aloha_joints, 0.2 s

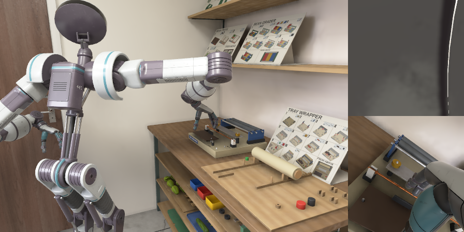R joints 45 96 -48 127 40 -72 103, 501 -564 941, 0 -1 -100, 60 -80 1, 118, tips 21 -13 152, 33 129 154, 8 121 155. L joints -25 31 34 130 98 -102 -63, 154 340 844, -36 -28 -89, -25 95 -19, 93, tips 21 -1 153, 30 -115 154, 6 -115 154. Torso joints 496. Base. Camera -1045 -809 1397, 93 27 -24, 28 -96 -2
[-0.442, 0.533, 0.590, 2.268, 1.706, -1.788, -1.096, 0.78, 0.021, -0.001, 0.153, 0.030, -0.115, 0.154, 0.006, -0.115, 0.154, 0.787, 1.682, -0.846, 2.225, 0.694, -1.249, 1.802, 1.00, 0.021, -0.013, 0.152, 0.033, 0.129, 0.154, 0.008, 0.121, 0.155, 0.496, 0.000, 0.000, 0.000]

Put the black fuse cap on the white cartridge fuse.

[-0.442, 0.533, 0.590, 2.268, 1.706, -1.788, -1.096, 0.78, 0.022, -0.002, 0.153, 0.030, -0.115, 0.154, 0.006, -0.115, 0.154, 0.787, 1.683, -0.846, 2.225, 0.694, -1.250, 1.802, 1.00, 0.021, -0.014, 0.152, 0.033, 0.130, 0.154, 0.009, 0.130, 0.155, 0.496, 0.000, 0.000, 0.000]
